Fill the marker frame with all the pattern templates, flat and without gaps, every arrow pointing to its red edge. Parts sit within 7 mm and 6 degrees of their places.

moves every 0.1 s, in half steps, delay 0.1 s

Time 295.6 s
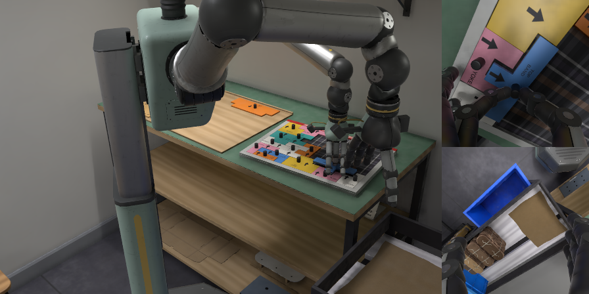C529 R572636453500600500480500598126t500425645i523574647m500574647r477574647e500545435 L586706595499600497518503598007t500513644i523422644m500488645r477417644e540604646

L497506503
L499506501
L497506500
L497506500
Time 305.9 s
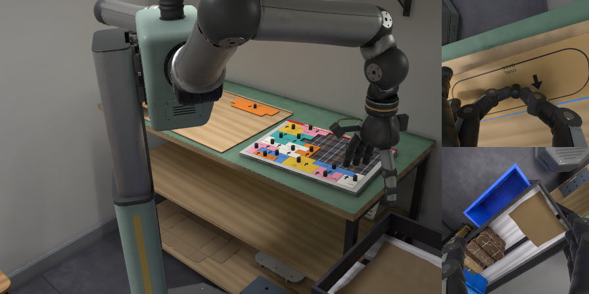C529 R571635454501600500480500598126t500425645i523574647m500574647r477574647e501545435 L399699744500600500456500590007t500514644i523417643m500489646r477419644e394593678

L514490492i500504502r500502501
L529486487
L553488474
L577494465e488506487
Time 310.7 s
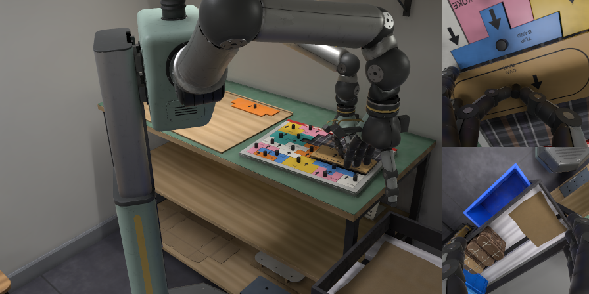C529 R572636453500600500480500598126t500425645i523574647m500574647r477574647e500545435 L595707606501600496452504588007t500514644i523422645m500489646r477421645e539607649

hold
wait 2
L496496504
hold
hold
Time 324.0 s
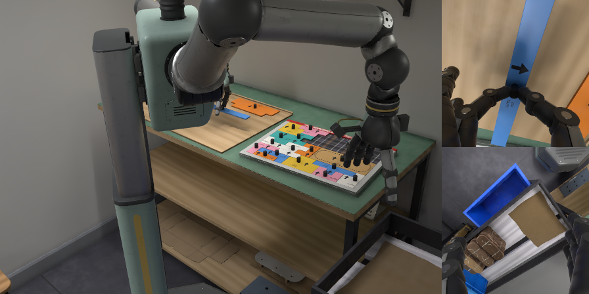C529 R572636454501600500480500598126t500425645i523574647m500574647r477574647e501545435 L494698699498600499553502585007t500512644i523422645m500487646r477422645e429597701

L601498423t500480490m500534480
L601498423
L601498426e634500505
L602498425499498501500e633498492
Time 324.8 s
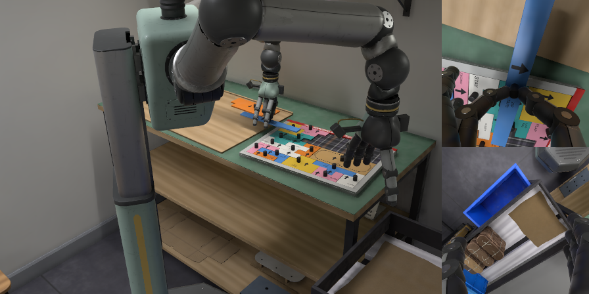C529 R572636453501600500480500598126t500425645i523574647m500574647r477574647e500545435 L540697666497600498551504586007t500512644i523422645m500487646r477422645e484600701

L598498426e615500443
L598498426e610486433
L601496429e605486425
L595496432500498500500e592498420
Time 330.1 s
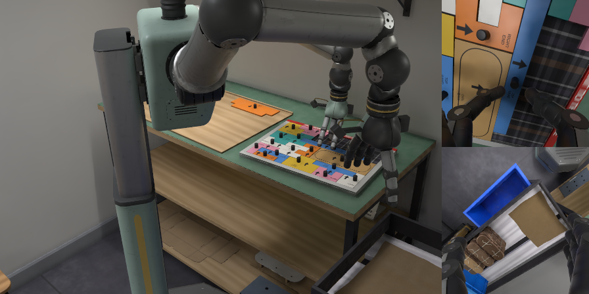C529 R572636453500600500480500598126t500425645i523574647m500574647r477574647e500545435 L592702629496600496547505588025t500522644i523399630m500479646r477401632e533600661

L447496569499464499500r500496496
L430500589500454500500r500496496
L417500596500446500500e420500587
L410498594500444500500e410496583
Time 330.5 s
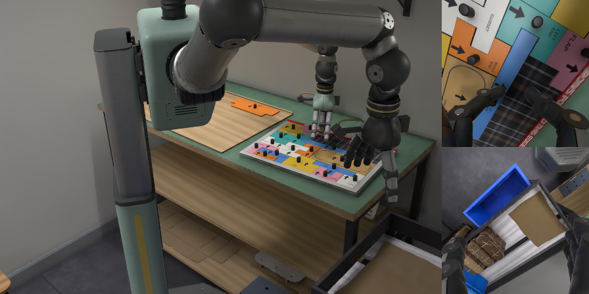C529 R572636453500600500480500598126t500425645i523574647m500574647r477574647e500545435 L581701643498600496523505597025t500522644i523398630m500479646r477402633e522600677

L406498593500444500500i500499499r500494494
L406498587500446500500
L400502584500446503500
L396498580501444501500i500498498r500496496
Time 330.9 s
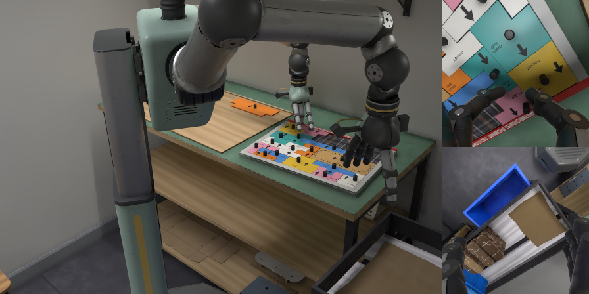C529 R571636453501600500480500598126t500425645i523574647m500574647r477574647e500545435 L561701663500600496481504598025t500522644i523399630m500479646r477401633e500600695

L392498572500444500500
L388500568500444500500
L387500564501444501500
L385498557501444501500
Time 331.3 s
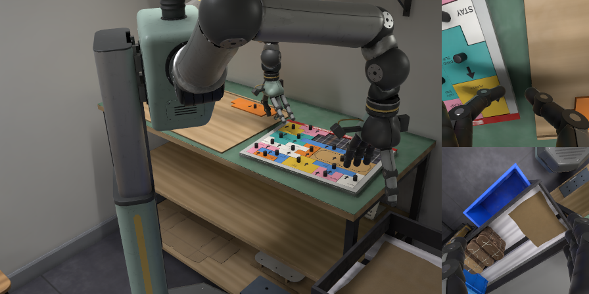C529 R572636453500600500480500598126t500425645i523574647m500574647r477574647e500545435 L537701680502600497441503581025t500522644i523399631m500479646r477401633e472600704

L380498554499444501500r500496496
L379498547499444501500
L377500542501444501500
Re504500502 L375500537501444501500e376494469
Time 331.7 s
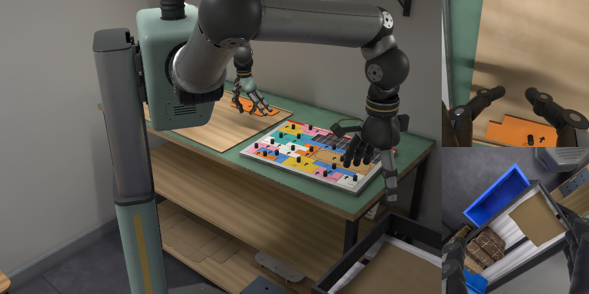C529 R572636454501600500480500598126t500425645i523574647m500574647r477574647e500545435 L512701692502600498413503549025t500522644i523399631m500479646r477402633e444598704

L373498532500446503500r500496496e378498459
L373498527499446501500e382496449
L374500524499444501500e388490441
L371500518500444503500e397486433
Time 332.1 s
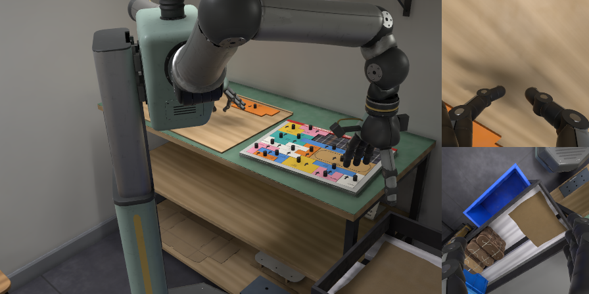C529 R571636454501600500480500598126t500425645i523574647m500574647r477574647e501545435 L484701699502600499400502509025t500522644i523399631m500479646r477402633e417597696

L371498515501444501500r500494494e404484426
L371500513501444501500e409482419
L374500507499446501500r500496496e423486419
L388500504499452501500r500496496e438490426
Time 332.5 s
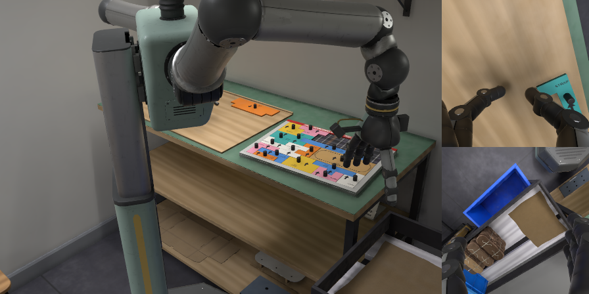C529 R572636453501600500480500598126t500425645i523574647m500574647r477574647e501545435 L456701703501600500406501466025t500522644i523399631m500479646r477401633e395594679

L405502502500460500500e459478442
L429512501501470501500r500496496e484470471
L455518499500482503500e500474494
L480514500500492500500e504484502
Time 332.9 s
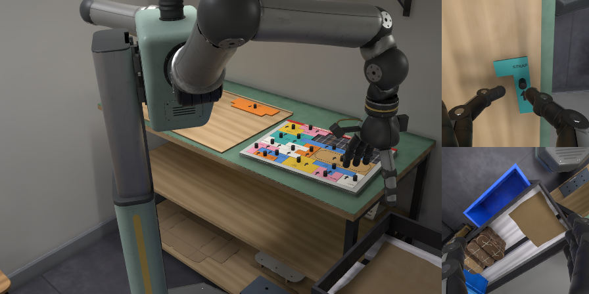C529 R571636453501600500480500598126t500425645i523574647m500574647r477574647e501545435 L434702703501600500421500439025t500522644i523399631m500479646r477402633e386589667

L494504500e499492499
L499500499500500500500r500496496
hold
hold
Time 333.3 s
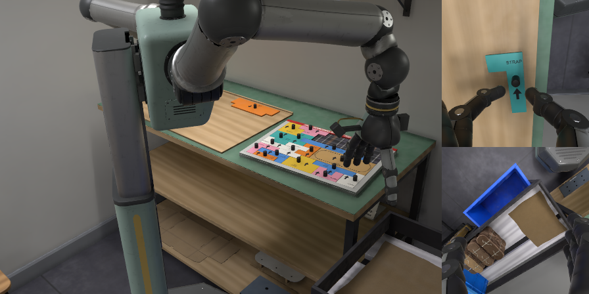C529 R572635454501600500480500598126t500425645i523574647m500574647r477574647e501545435 L432704703500600500423500436025t500522644i523399631m500479646r477402633e386587667

L500508500
L500518500r500496496e511496514
L500524500e519492523
L500526497e515500519
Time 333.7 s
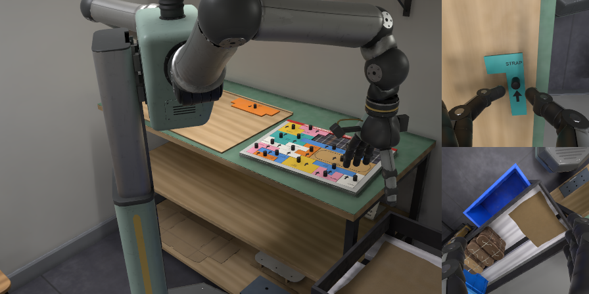C529 R571636453501600500480500598126t500425645i523574647m500574647r477574647e501545435 L432706703500600500423500436025t500522644i523399631m500479646r477402633e387587668

L500520500
L500514500r500496496
L499506499
hold
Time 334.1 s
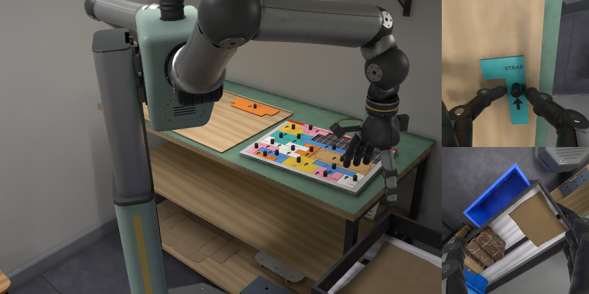C529 R571636453501600500480500598126t500425645i523574647m500574647r477574647e501545435 L432711703500600500423500436025t500522644i523399631m500479646r477402634e389587671

hold
Lt500499500i500498498m500501500r500495495
Lt500496500m500504500
hold
Lt500496500i500498498m500504500
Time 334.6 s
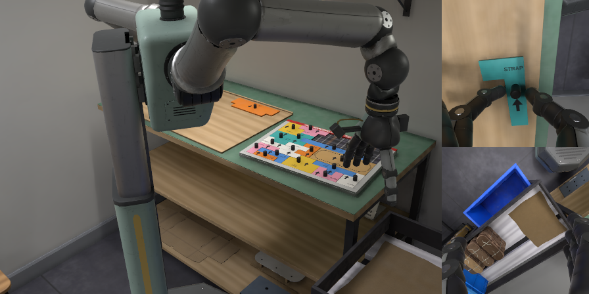C529 R571636453501600500480500598126t500425645i523574647m500574647r477574647e501545435 L432711703500600500423500436023t500521644i523399631m500480646r477402634e389587671

Lt500496500m500504500
Lt500496500m500504500
Lm500504500
Lt500496500m500504500
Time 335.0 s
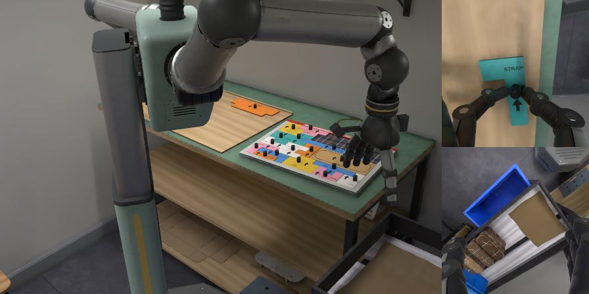C529 R571636453501600500480500598126t500425645i523574647m500574647r477574647e501545435 L432711703500600500423500436014t500517644i523400631m500485646r477402633e389587671

Lt500501500m500501500
Lt500493497i500499499m500512495r500497497
Lt500485493i500502502m500524487r500499500
Lt500478489i500505504m500532481r500503502
Li500507505r500505504
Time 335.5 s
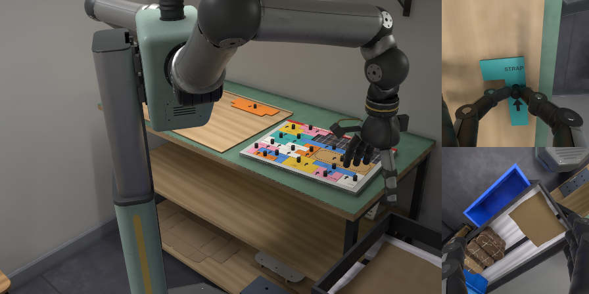C529 R571636453501600500480500598126t500425645i523574647m500574647r477574647e501545435 L432711703500600500423500436009t500515644i523401632m500488646r477403634e389587671

L500492500i500507505m500530483r500506505
L500482500i500507505r500507505
L499468499i500507504r500505503
L497458500i500507504r500503502
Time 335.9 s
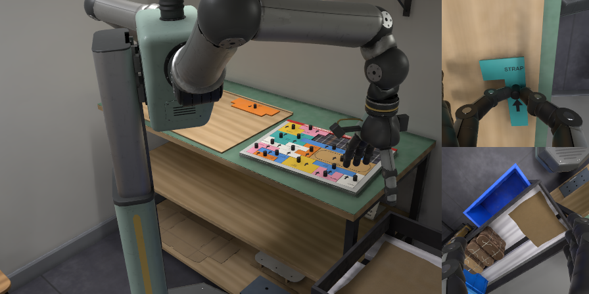C529 R571636454501600500480500598126t500425645i523574647m500574647r477574647e501545435 L432709703500600500423500436008t500514644i523408638m500489645r477409638e389586671

L499458499i500505503r500504502
L499462499i500506503r500505503
L500476500
Lr500504502
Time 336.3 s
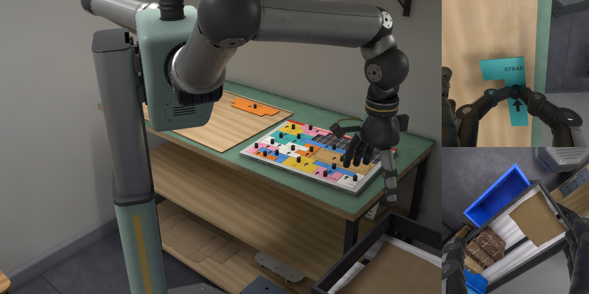C529 R571636453501600500480500598126t500425645i523574647m500574647r477574647e501545435 L432700703500600500423500436008t500514644i523416642m500489645r477414641e387581667

Li500504502
hold
Li500503501r500502501
hold
L500500497
hold
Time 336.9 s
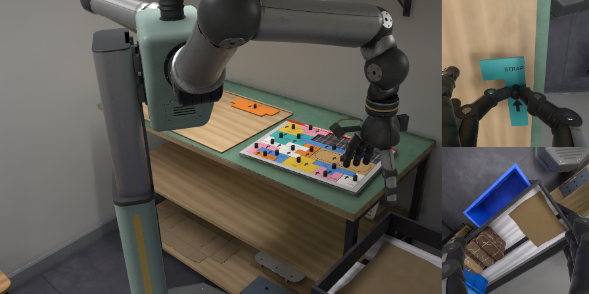C529 R571636453501600500480500598126t500425645i523574647m500574647r477574647e501545435 L432699703500600500423500436008t500514644i523422645m500489645r477419644e387580667

hold
hold
B501499496
B502497484
